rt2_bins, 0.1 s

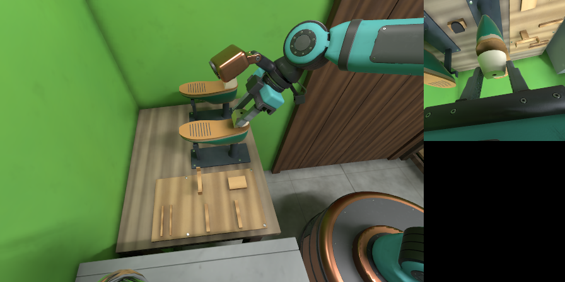R 617 -332 191, 61 5 -79, -8 100 1, 43. Camera 682 50 593, 3 -60 -80, -100 3 -6

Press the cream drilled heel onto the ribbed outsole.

0 128 128 128 128 128 128 178
